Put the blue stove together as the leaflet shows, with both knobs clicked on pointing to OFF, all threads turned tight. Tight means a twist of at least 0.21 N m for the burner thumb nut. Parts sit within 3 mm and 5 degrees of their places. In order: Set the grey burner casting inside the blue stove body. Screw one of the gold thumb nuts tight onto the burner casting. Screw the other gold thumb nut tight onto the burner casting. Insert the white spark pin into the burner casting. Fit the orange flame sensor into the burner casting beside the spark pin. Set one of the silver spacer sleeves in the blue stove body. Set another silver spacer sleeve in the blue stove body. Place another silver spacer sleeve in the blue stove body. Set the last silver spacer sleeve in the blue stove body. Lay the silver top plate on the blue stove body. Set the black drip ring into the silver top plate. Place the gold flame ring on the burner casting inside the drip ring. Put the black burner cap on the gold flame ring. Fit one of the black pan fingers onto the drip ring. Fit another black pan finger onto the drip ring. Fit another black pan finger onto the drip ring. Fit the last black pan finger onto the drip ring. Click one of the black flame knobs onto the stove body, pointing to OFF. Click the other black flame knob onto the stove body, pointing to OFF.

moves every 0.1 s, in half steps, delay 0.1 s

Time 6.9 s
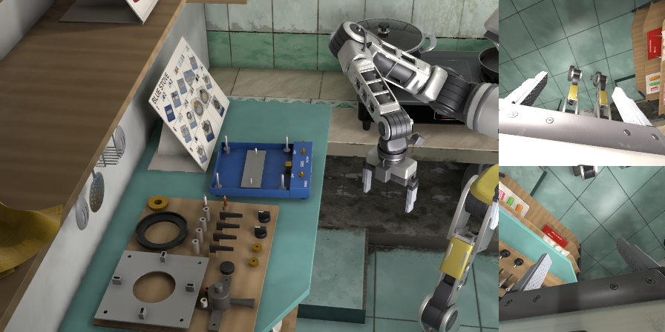C538 R563777568499600500572501431110e547705636 L618753503500600500428500569110e688681502

B567495426
B568495424
B569495424
B569495424
B567495426
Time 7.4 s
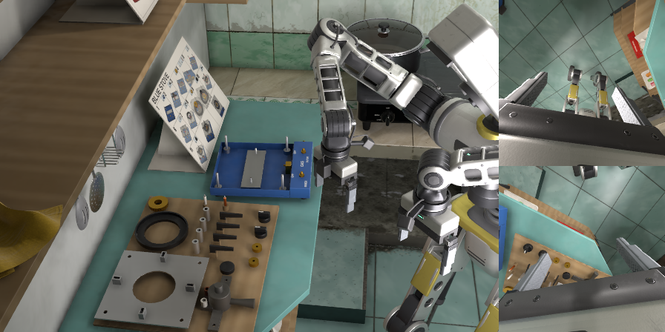C538 R527777575500600501548501412110e532705645 L559753496500600500453500588110e619681472

B565496429
B561496433
B556497438
B551497444
B545498451
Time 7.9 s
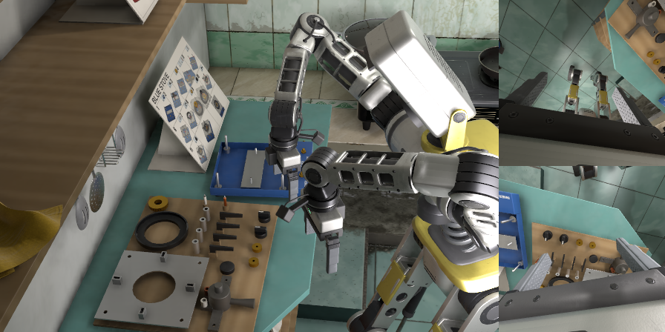C538 R500777588500600501524501403110e523705655 L511753504500600500477500597110e565681465

R500500500 B538499459
B530499467
B522499475
L503498499 B513500485
R501498498 L504498498 B505500494
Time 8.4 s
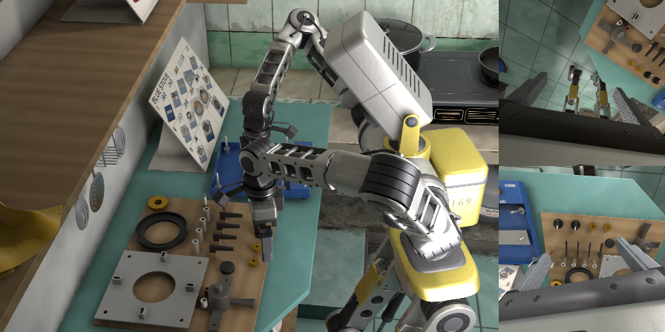C538 R488778597500600501511501401110e520705660 L488753512500600500489500599110e542681467

R502498497
hold
hold
hold
hold
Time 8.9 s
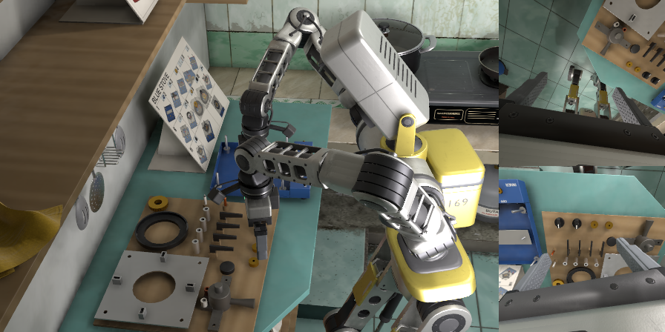C538 R488777598500600501510501401110e520705660 L487753513500600500490500600110e540681467

hold
R496504491500520500500e488510497 L506502487e503510481
R491508480500544500462e476516490 L514506471e505522458
R484514469500566500500e467512477 L522510454e511534438
R481518459500582500500e462508467 L526512443e518546426
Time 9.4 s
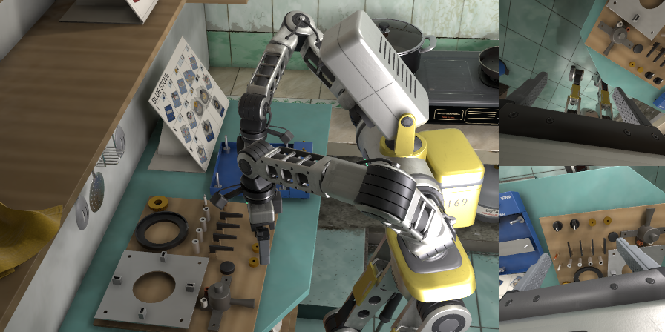C538 R486779594500600501480501402110e515707657 L490754507500600500490500600110e541685458

R475522449500588500500e457498452 L532516430e525562414
R473526441500590500500e457488437 L535516423e531576409
R472528435500590500500e458484428 L534514427e533576421
R471530434499590502500e460488425 L529512438e530568441
R468528435499590502500e465492424 L520510456
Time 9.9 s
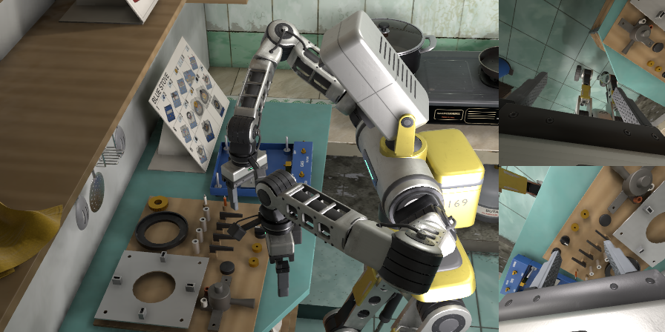C538 R478786578500600501414501449072e503704640 L498758489500600500490500600110e549704437

R469528433497590501500e469498421 L514508471
R469530433497590501500e472500421 L508502484
R469530433500588500500
R468528435500588500500
R469530436499590502500e478530434
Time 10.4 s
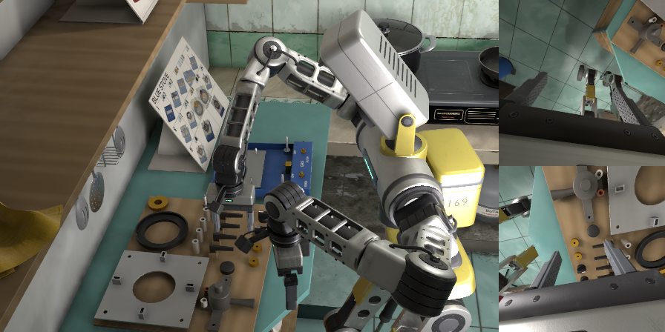C538 R471793561501600501403501523072e497705622 L500759484500600500490500600110e552707434

R469532436499590502500
R471534437500590500500
R472538442500590500500e484540438
R477544450499588502500e486546451
R483544463499588502500e489544465
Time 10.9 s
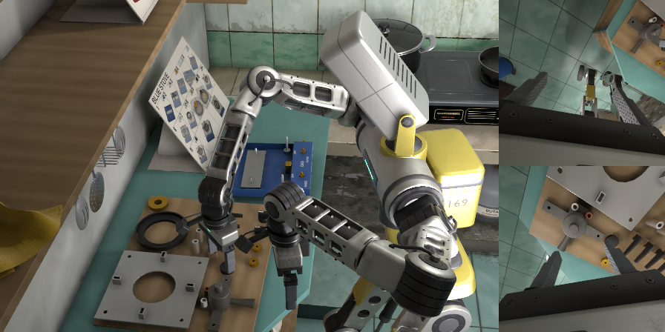C538 R462805543500600500460500592072e491716600 L500759484500600500490500600110e552707434

R489540476500588500500e493536474
R493532489500574500500e493532489
R498526496499554502500e495522497
R500514500499530502500
hold
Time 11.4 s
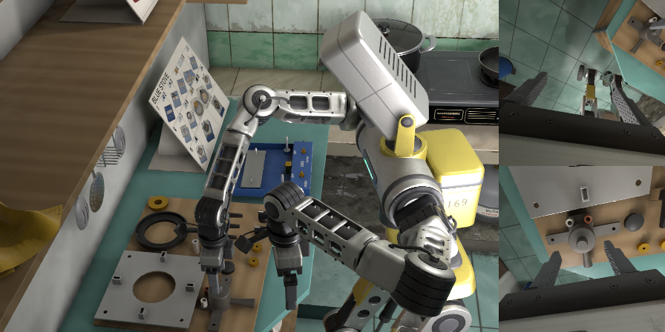C538 R461813540500600500518500598072e489723597 L500759484500600500490500600110e552707434

L500500500
hold
R500502500
R500514500
R499528502
R499542502e493536500
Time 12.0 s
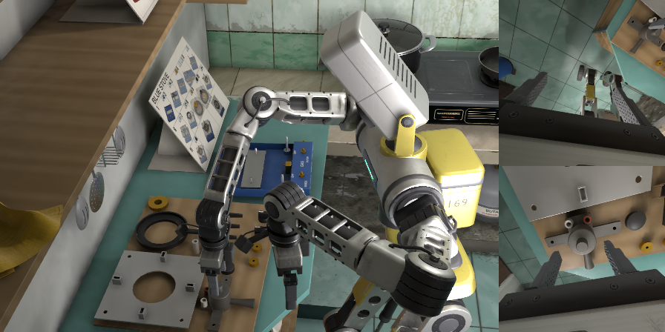C538 R461814540500600500518500598072e489724597 L500759484500600500490500600110e552707434

R500550500e492546502
R500548500e494542498
R500542500e496532491
R501530498
R500520500
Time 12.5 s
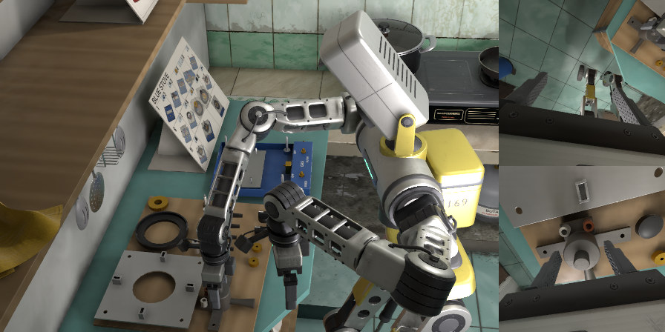C538 R460827540500600500518500598072e488734596 L500759484500600500490500600110e552707434

hold
R500502500
R500500500500500500475
R500500500
hold
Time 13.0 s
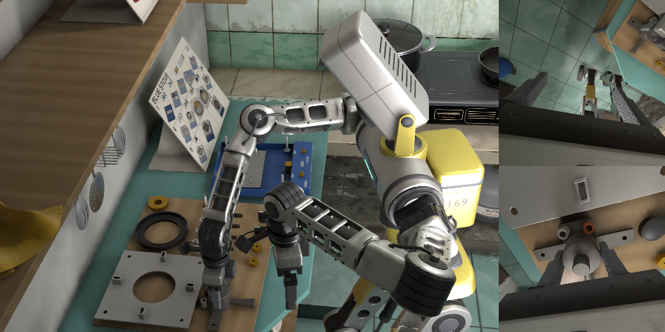C538 R460828540500600500518500598055e488735595 L500759484500600500490500600110e552707434

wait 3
R500482500
R501462503
R502436515500498500500
R507424538
R511434566
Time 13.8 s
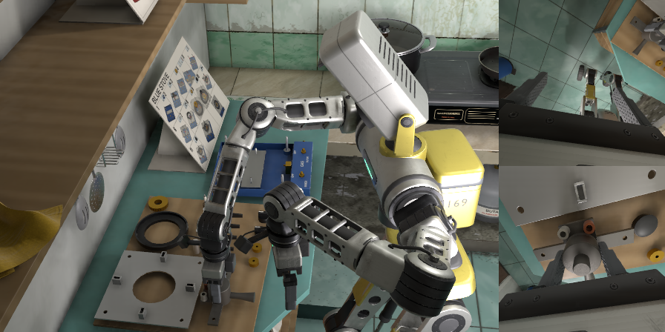C538 R461821542500600500517500599055e488730598 L500759484500600500490500600110e552707434

R515454590
R518474603500498500500e512470602
R518486606e515492611
R519494609e520512614
R519496609e530514611
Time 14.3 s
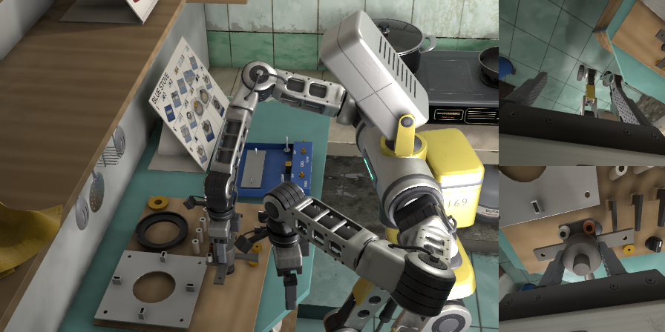C538 R465811566499600500516500599055e491720623 L500759484500600500490500600110e552707434

R520498607e539518607
R520498607500498500500e548520604
R519498609e556528599
R517496608e563528592
R518498606501498498500e572530588
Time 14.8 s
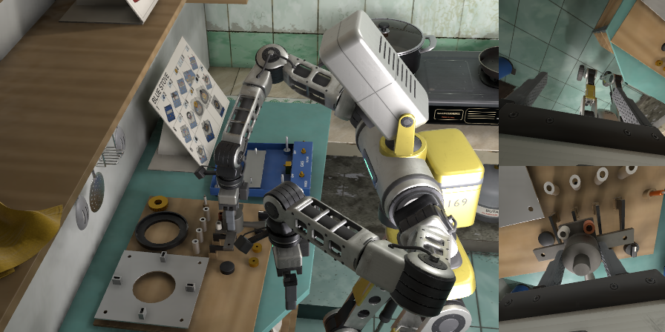C538 R470811595499600500515500599055e502726653 L500759484500600500490500600110e552707434

R520498607
R519496609
R517496608e585530560
R519498609502498501500
R519498609
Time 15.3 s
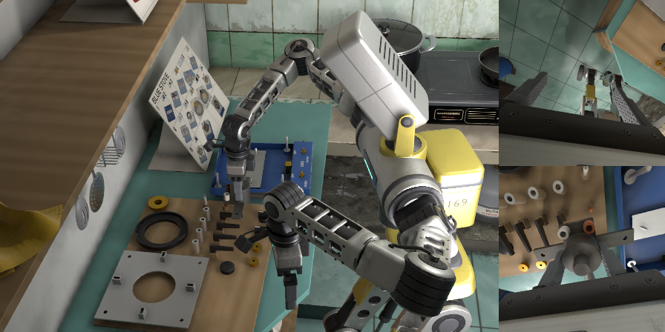C538 R475811625500600500514500599055e524734673 L500759484500600500490500600110e552707434

R518494606
R518496606500500500500
R517496608
R517498605
R518502596502498501500
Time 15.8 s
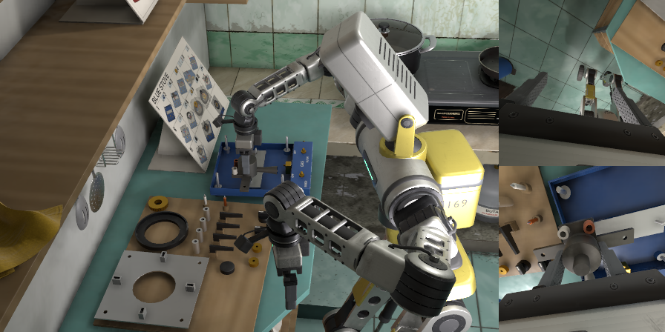C538 R480811655500600500513500599055e546741682 L500759484500600500490500600110e552708434

R514506582
R510514556
R505520529
R501514510
hold
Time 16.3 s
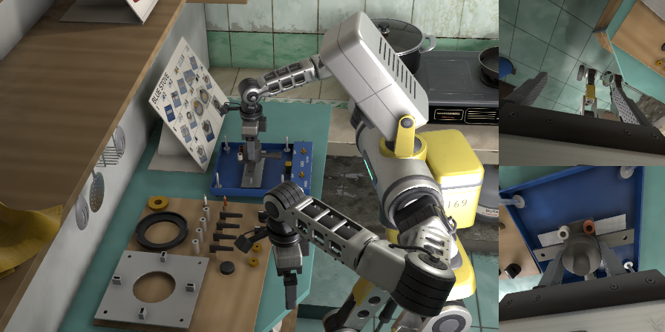C538 R484815673499600500512500599055e554744683 L500759485500600500490500600110e552708434

hold
hold
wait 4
R500502496500498500500
R502508494
R502510497
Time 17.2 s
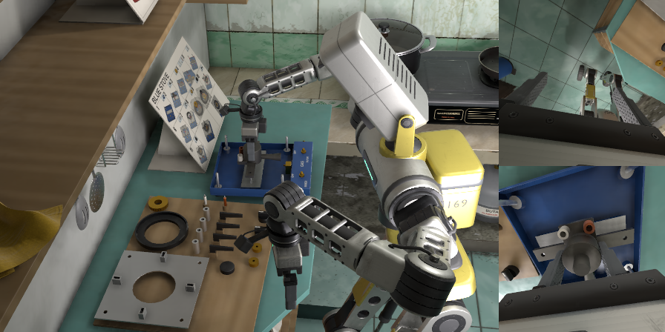C538 R484816673499600500511500599055e553743683 L500759484500600500490500600110e552708434

R501506498
R500504500
R500504500
R500508500
R500510500
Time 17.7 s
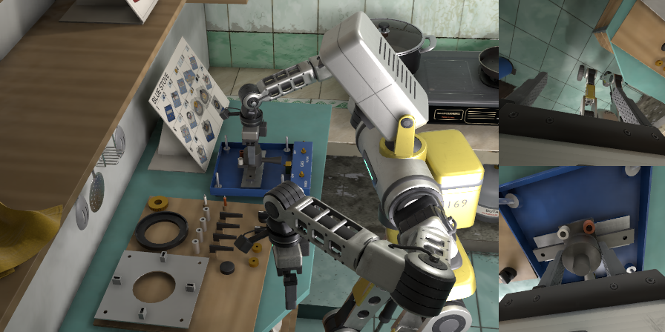C538 R484819673499600500511500599055e553743683 L500759484500600500490500600110e552708434

R500510500
R501510498
R501508498
R500504500
R500500500
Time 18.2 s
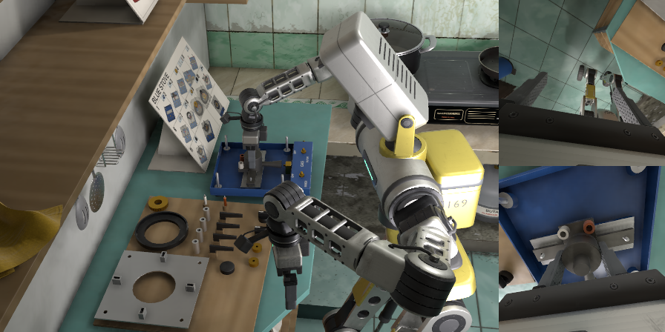C538 R484823673499600500511500599055e552743683 L500759485500600500490500600110e552708434

hold
hold
R500500500498500499510
hold
hold
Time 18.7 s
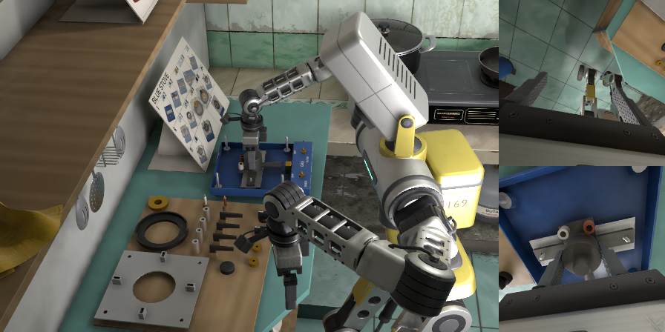C538 R484823673500600499511501599065e551743683 L500759484500600500490500600110e552708434

hold
R502498501
R502482501
R500462500502498501500
R499440497502492501500
R501426491500484500477
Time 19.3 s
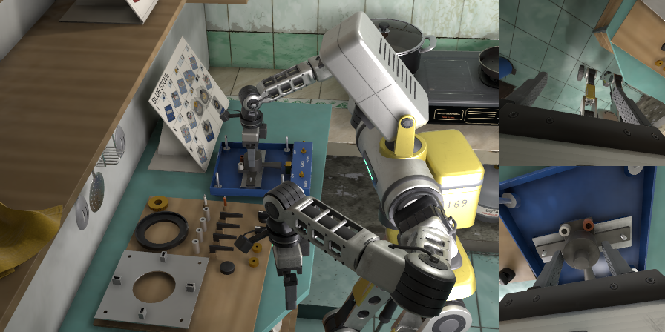C538 R484819673499600500511500599065e553743683 L500759484500600500490500600110e552708434

R499434460499474497500
R501454423499466497500
R502476400500464500500
R502494392500464500500
R502500392500464500500
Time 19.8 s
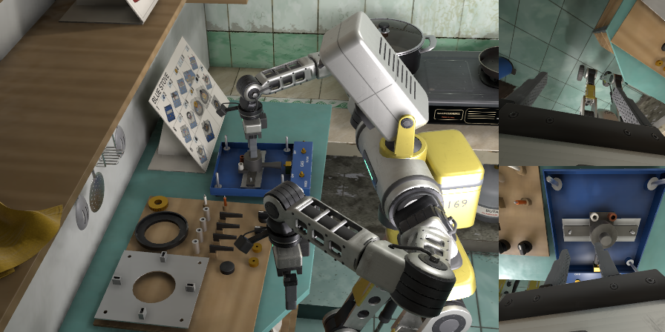C538 R484804655500600500482500598042e549742683 L500759484500600500490500600110e552708435

R500500391500464500500e443480485
R501500390498464499500e433474482
R503500391498464499500e424472474
R502500392498464499500e422480470
R502500392500464500500e415482458
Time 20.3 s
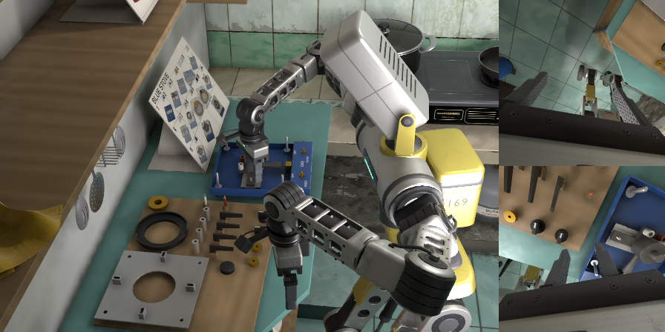C538 R485804626500600501450500586042e530736677 L500759484500600500490500600110e552707434

R503502391500464500500e413482450
R502504392497466501500e415484440
R502514392497466501500
R502526400498464499500
R501546423500464500500
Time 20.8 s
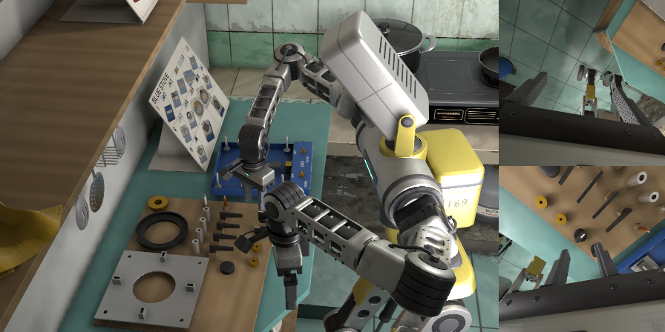C538 R485806599500600500426500567042e511732664 L500759484500600500490500600110e552707434

R500558448499466502500
R500554474497470501500
R500540493498478499500
R500522500500490500500
hold
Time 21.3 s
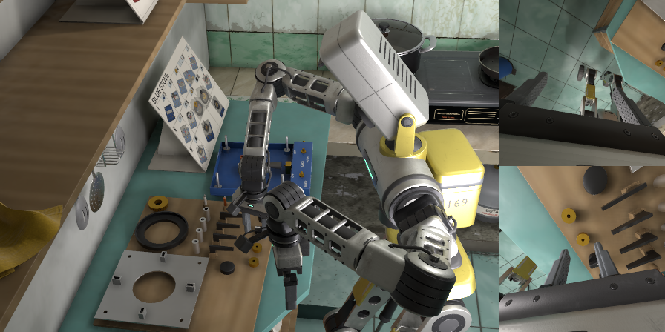C538 R485819586500600500410500543042e500738652 L500759484500600500490500600110e552707434

hold
hold
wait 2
R501500503
hold
hold
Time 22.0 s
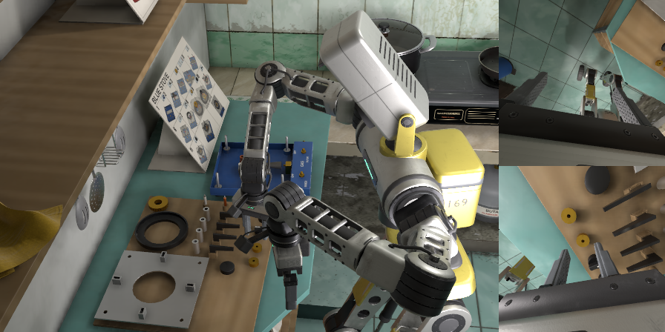C538 R485820587500600500409500542042e500738652 L500759484500600500490500600110e552707434

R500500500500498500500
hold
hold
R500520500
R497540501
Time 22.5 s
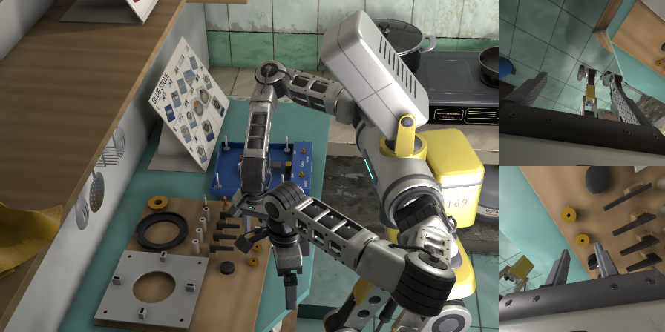C538 R485820587500600500409500542042e500739652 L500759484500600500490500600110e552707434

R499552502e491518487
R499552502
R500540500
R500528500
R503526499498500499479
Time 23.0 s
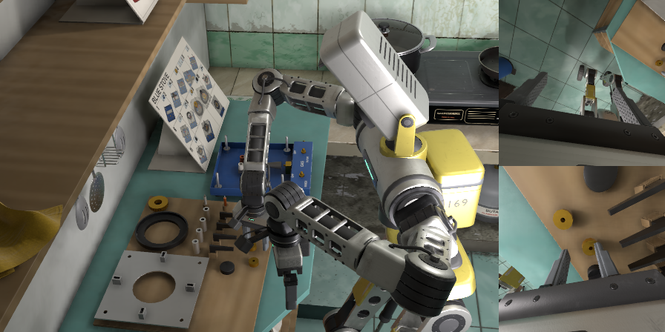C538 R485830587499600500409499542042e499743650 L501759484500600500490500600110e552707434

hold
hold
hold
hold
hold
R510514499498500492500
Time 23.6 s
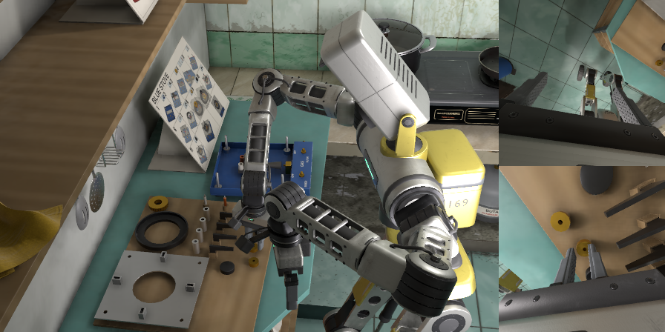C538 R483830587497600501409497542022e499743650 L501759484500600500490500600110e552707434

R510500499498500492520
R510480499496500491500
R502462501497500493500
R494462501499500494500
R490476501
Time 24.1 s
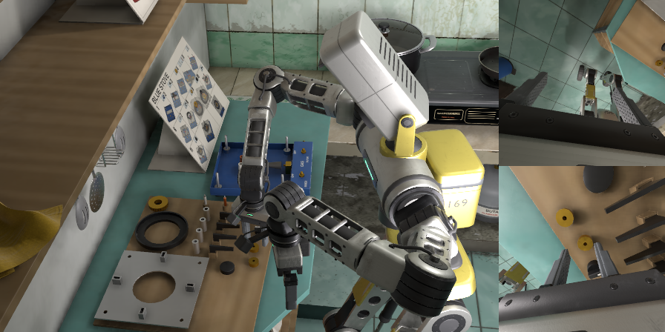C538 R484825587502600500409502542042e499741651 L500759484500600500490500600110e552707434

R493490500
hold
R500500500
hold
R500504500
R498516499501500503500
R496530500501498506500
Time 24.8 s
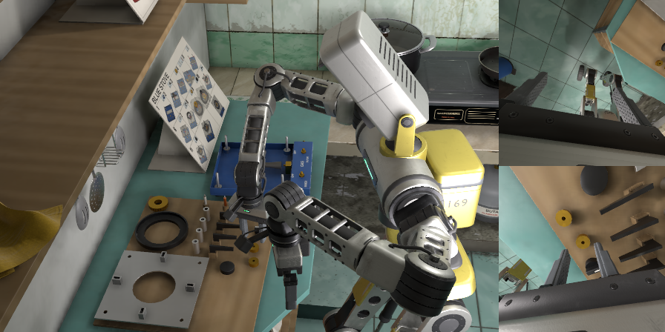C538 R483824587503600500409503542042e499741651 L500759484500600500490500600110e552707434

R497538501
R500540500499500502500
R501532498
R500520500
R500510500
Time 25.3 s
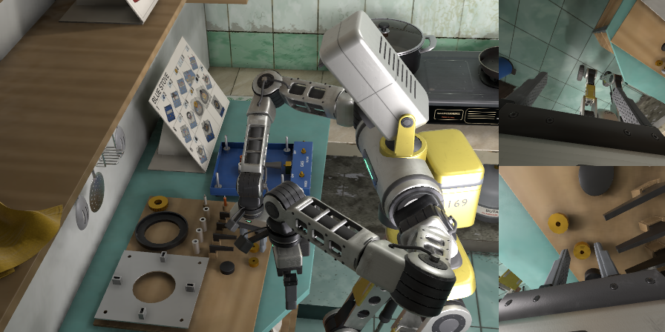C538 R483833587501600500409501542042e499745649 L500759484500600500490500600110e552707434

hold
hold
R500500500500500500480
hold
hold
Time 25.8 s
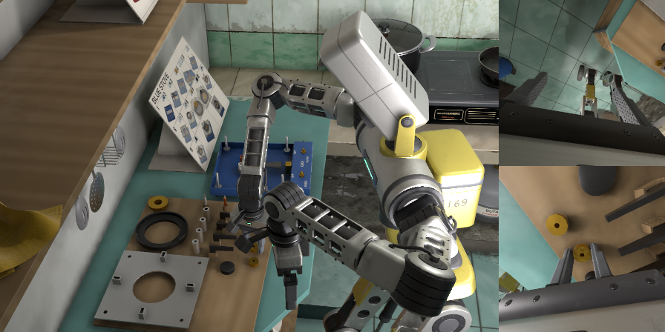C538 R483834587500600500409501542026e499745649 L500759484500600500490500600110e552707434

hold
hold
R500500500500500500494
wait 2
R500484500500494500500
R499462502500486500500e501472503
R499438502500478500500
R500422507500472500500
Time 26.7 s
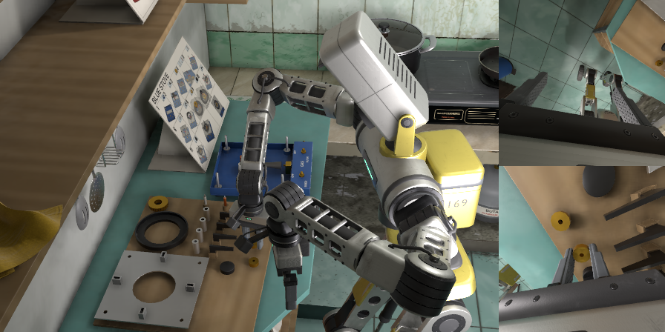C538 R483828587500600500406500535026e499743650 L500759484500600500490500600110e552707434

R499416528500470500500
R500420552500470500500
R501438577500470500500
R502458594500470500500
R503476604501470498500e582498568
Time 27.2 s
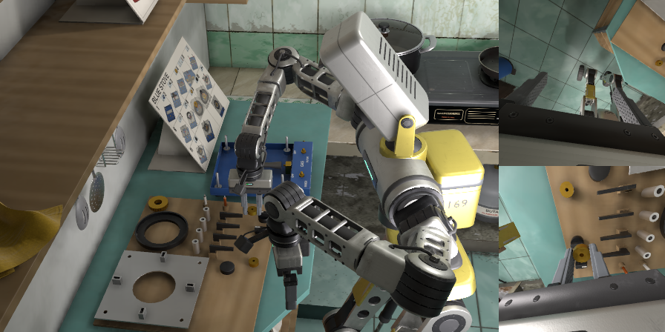C538 R483808600500600499400500507026e509733662 L500759484500600500490500600110e552708434

R504488606503470499500e583506559
R502496605502470501500e584514550
R501500607502470501500
R503502608500470500500
R501500607500470500500
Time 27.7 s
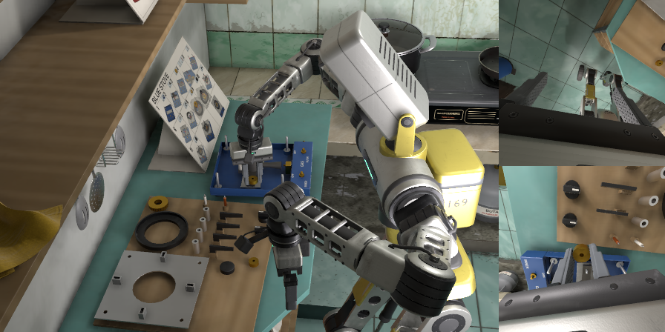C538 R484806629500600499402500480026e533736678 L500759484500600500490500600110e552707434

R502500605503470499500
R504500606503470499500
R503500608502470501500
R503500608500470500500
R503502608501468498500
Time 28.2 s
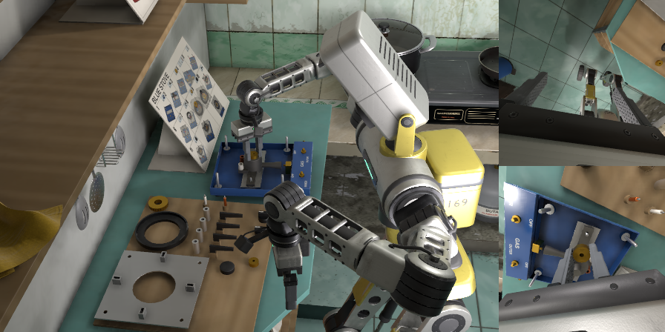C538 R485806659501600499411500454026e551742683 L500759484500600500490500600110e552707434

R502504605503468499500
R502514603502470501500
R502526598502470501500
R502544579502470501500
R502556553502470501500
